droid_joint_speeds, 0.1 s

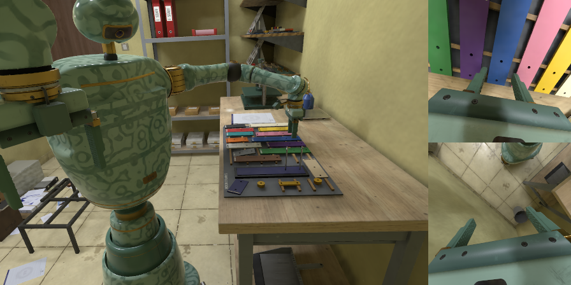R joints 134 67 -100 113 164 -135 99, 386 -334 283, 0 0 -100, 0 100 0, 110. L joints 100 77 -106 74 122 -94 57, 441 586 46, -1 0 -100, -54 84 1, 54. Torso joints 335. Base. Camera 753 -461 463, -53 75 -40, 82 56 -5

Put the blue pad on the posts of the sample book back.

[0.00, 0.01, 0.00, 0.01, 0.00, 0.00, 0.00, 0.00, -0.12, -0.02, -0.01, 0.00, -0.06, 0.17, -0.05, 0.51, 0.000, 0.000, 0.000, 0.00]
